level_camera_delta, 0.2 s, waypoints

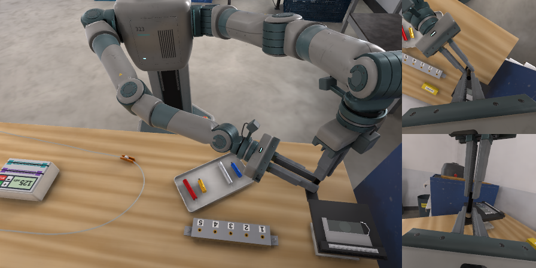R 269 533 285, 85 11 -51, -52 0 -86, 18. L 273 476 283, 2 100 -5, 87 1 49, 13. Camera 635, -2 76 65, 100 3 0

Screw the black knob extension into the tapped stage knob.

R500499499499500500482 L500500500500484501515
